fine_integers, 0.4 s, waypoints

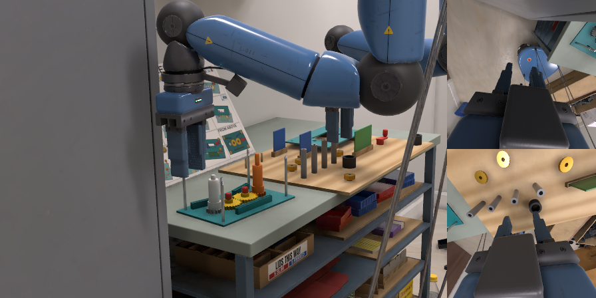R 349 -322 94, 0 1 -100, -22 -97 -1, 47. L 370 289 173, 0 0 -100, 0 -100 0, 39. Base. Camera -204 1116 451, 51 -83 -24, -86 -51 -4
34949,-32217,9420,-31101,3510,6,4691,37032,28908,17345,-31412,-1,22,3868,0,0,0

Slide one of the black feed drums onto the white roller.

33710,-35571,5881,-31202,3514,15,4691,37040,28913,17337,-31408,-1,34,3868,-11,2,0
